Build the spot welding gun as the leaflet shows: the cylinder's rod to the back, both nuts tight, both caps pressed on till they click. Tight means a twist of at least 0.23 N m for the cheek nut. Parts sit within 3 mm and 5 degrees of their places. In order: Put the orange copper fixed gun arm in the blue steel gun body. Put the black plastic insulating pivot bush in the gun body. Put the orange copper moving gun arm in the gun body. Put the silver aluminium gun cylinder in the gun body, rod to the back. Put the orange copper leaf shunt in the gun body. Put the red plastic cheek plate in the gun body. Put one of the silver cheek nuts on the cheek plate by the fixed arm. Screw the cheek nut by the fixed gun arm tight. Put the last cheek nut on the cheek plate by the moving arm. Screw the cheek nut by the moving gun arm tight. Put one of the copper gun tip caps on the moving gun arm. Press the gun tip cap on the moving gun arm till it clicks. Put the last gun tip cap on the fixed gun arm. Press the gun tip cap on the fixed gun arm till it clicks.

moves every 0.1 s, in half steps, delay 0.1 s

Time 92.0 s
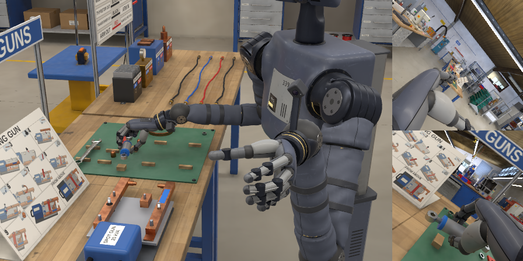C524 R438692652450586491413450496024t515527624i523565625m507566625r490542556l478542551e560665676 L514588424409496459459511591096t515512623i521394624m504394625r487393622l472396602e566671479

R515484408500462500500
R515486408498462500500
R515488408498462500500
R513490408498462500500
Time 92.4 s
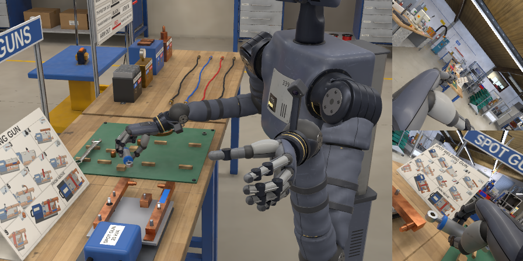C524 R441689633454586479417450475024t515527624i523565625m507566625r490542556l478542551e555659684 L514588424409496459459511591096t515512623i521394624m504394625r487393622l472396602e566671479

R513490408500462500500
R513492408500462500500
R512494406498460500500
R512496406498460500500
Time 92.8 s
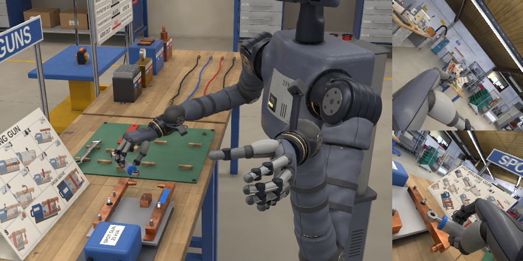C524 R444687610463586466429450450024t515527624i523565625m507566625r490542556l478542551e537650691 L514588424409497459459511591096t515512623i521394624m504394625r487393622l472396602e566671479

R513498408498462500500
R513498410500464500500
R512498413500464500500
R511496411498464500500e405472471
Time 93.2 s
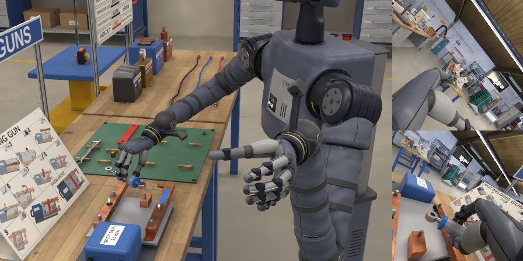C524 R448688590474586457446450433024t515527624i523565625m507566625r490542556l478542551e516643690 L514588424409497459459511591096t515512623i521394624m504394625r487393622l472396602e566671479

R510498411498464500500e410482460
R511500407500462500500e421500447
R511500407500462500500
R511500411498464500500
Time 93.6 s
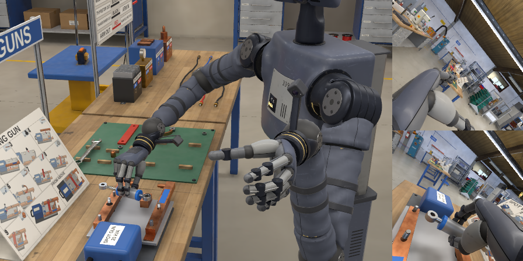C524 R450688573485586452463450422024t515527624i523565625m507566625r490542556l478542551e503642683 L514588424409497459459511591096t515512623i521394624m504394625r487393622l472396602e566671479

R510506423498468500500
R508512447498478500500
R505516468498488500500
R501516487
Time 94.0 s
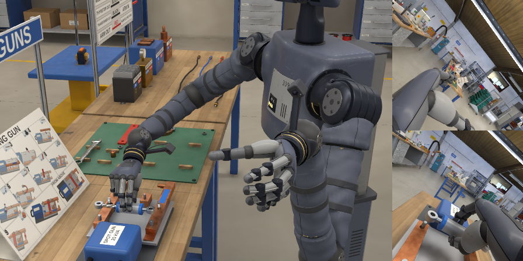C524 R453690556497586449482449416024t515527624i523565625m507566625r490542556l478542551e496650669 L514588424409497459459511591096t515512623i521394624m504394625r487393622l472396602e566671479

R501514498
hold
hold
hold
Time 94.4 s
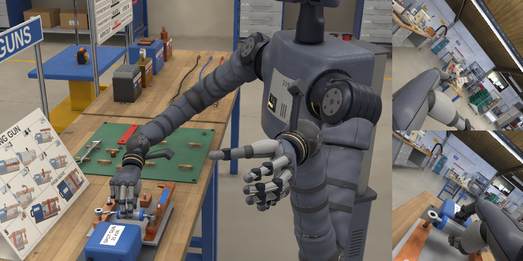C524 R453693555498586448483449416024t515527624i523565625m507566625r490542556l478542551e497653667 L514588424409497459459511591096t515512623i521394624m504394625r487393622l472396602e566671479

R498502500
R499504502502500501500
R500506502
R500506500
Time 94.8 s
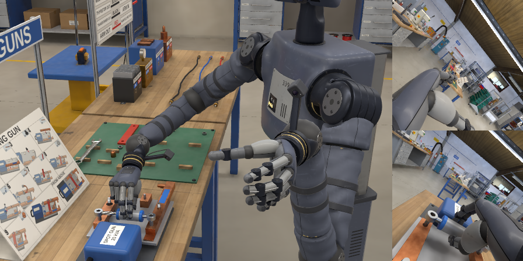C524 R453694555497586449484450415024t515527624i523565625m507566625r490542556l478542551e497653667 L514588424409497459459511591096t515512623i521394624m504394625r487393622l472396602e566671479

R500508500500502500500t501526491i499487496
R500510500
R502510501
R500510502
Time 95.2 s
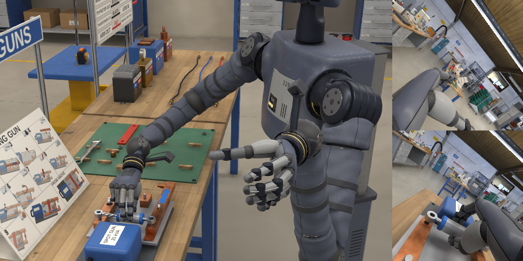C524 R453696555497586449483450415024t515527624i524565625m507566625r490542556l478542551e497654666 L514588424409496459459511591096t515512623i521394624m504394625r487393622l472396602e566671479

R500506500
R498504500
hold
hold
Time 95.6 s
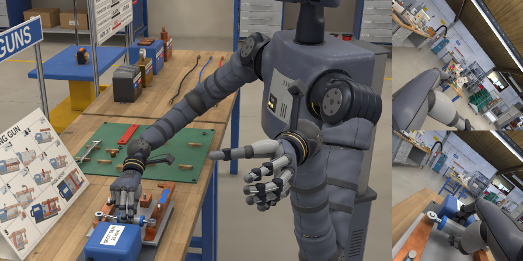C524 R453697555497586449483450415024t515527624i524565625m507566625r490542556l478542551e498655666 L514588424409496459459511591096t515512623i521394624m504394625r487393622l472396602e566671479

R500498500
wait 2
R500500500500500498500
R500502500499500496500
R500504500499498496500
R500504500497498497500
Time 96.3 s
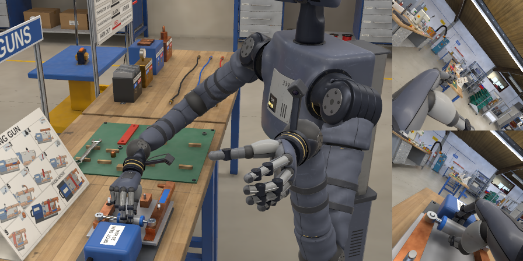C524 R453698555498586449482450416024t515527624i524565625m507566625r490542556l478542551e498655665 L514588424409496459459511591096t515512623i521394624m504394625r487393622l472396602e566671479

R500504500497500497500
R500506500t502520494i499490497m499491497
Rt501507498i500497499m499497499
Rt500499500i500501500m500501500
